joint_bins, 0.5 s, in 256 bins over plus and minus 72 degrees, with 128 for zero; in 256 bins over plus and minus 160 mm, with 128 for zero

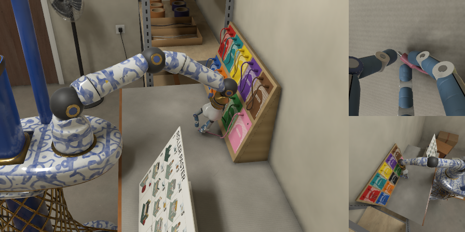R joints -28 70 -32 57 -134 -80 -155, 598 196 31, -34 22 -91, 78 -48 -41, 15, tips 0 -23 147, 11 4 150, -11 4 150. Torso joints 585. Base. Camera 326 -1026 963, 10 81 -57, 99 -12 -1

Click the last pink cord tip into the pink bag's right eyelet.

133 116 137 165 152 141 139 0 128 128 128 128 128 128 128 128 128 128 128 128 128
